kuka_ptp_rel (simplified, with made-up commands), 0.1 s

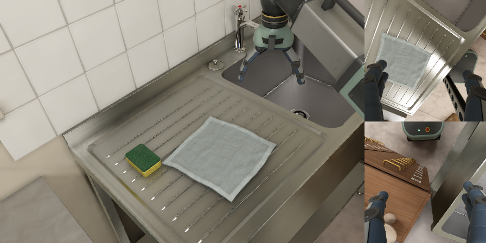R joints -19 111 153 0 -111 -71, 556 6 1126, 0 0 -100, 0 100 0, 126, tips 0 -75 146, 12 74 147, -12 74 147. L joints 48 112 126 0 -112 42, 389 546 1128, 0 0 -100, 0 -100 0, 126, tips 0 75 145, 12 -74 147, -12 -74 147. Torso joints 656. Camera -342 482 1645, 68 30 -67, 31 -94 -11

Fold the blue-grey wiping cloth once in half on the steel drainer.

R: PTP_REL {A1 0.00, A2 0.05, A3 -0.2, A4 -0.02, A5 -0.07, A6 0.00}
L: PTP_REL {A1 0.02, A2 0.01, A3 -0.2, A4 0.03, A5 -0.04, A6 0.74}
L: GRIP(125.4)
L: SET_thumb({thumb_x 0.0, thumb_y -6.5, thumb_z 0.0})
L: SET_index({index_x 0.0, index_y 6.5, index_z 0.0})
L: SET_middle({middle_x 0.0, middle_y 6.5, middle_z 0.0})
